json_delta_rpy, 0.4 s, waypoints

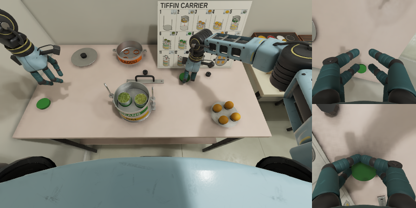R 564 -174 15, 0 0 -100, -97 24 0, 0, tips 19 -12 124, 19 1 120, -19 33 131, -19 -34 131. L 443 400 161, 0 0 -100, -95 -32 0, 17, tips 18 17 131, 19 -17 131, -19 -17 131, -19 17 131. Base. Head 0 63. Camera 117 1 575, 45 0 -89, 0 -100 0

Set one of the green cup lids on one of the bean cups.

{"right": {"rotation": {"roll": -0.1, "pitch": -0.2, "yaw": 0.1}, "grip": 0.38, "thumb": {"thumb_x": 0.0, "thumb_y": -17.9, "thumb_z": 6.8}, "index": {"index_x": 0.0, "index_y": 28.7, "index_z": 11.4}, "middle": {"middle_x": 0.0, "middle_y": -8.0, "middle_z": -0.5}, "ring": {"ring_x": 0.0, "ring_y": 9.5, "ring_z": -0.4}}, "left": {"position": {"x": 0.0, "y": 0.1, "z": 0.0}, "rotation": {"roll": -0.2, "pitch": 0.4, "yaw": -0.2}, "grip": 0.16, "thumb": {"thumb_x": 0.1, "thumb_y": -0.1, "thumb_z": 0.0}, "index": {"index_x": 0.0, "index_y": -0.1, "index_z": 0.0}, "middle": {"middle_x": 0.0, "middle_y": -0.1, "middle_z": 0.0}, "ring": {"ring_x": 0.0, "ring_y": 0.9, "ring_z": 0.0}}, "base": {"forward": 0.6, "left": 0.0, "turn_left": 0.0}, "head": {"pan": -0.1, "tilt": -0.1}}
